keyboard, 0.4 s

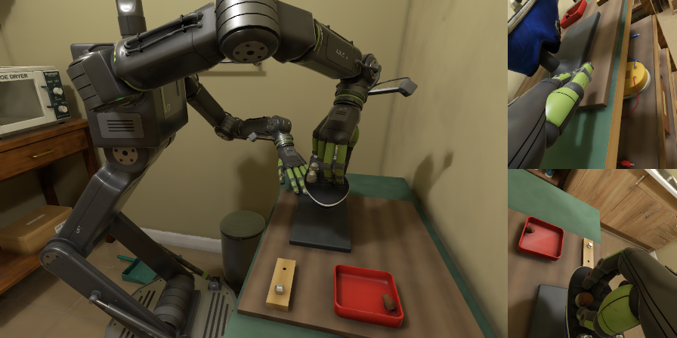R 174 231 532, 0 100 0, -59 0 -81, 25, tips 15 27 124, 24 66 126, 6 67 125, -10 40 66, -22 39 60. L 106 403 805, 5 99 -15, -26 16 95, 28, tips 56 -104 74, 26 -141 101, 5 -153 103, -18 -145 97, -40 -123 85. Base. Camera 400, -1 38 93, 100 2 0

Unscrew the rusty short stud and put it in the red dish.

R> f2 e12 L> x15 middle -1 -2 -1
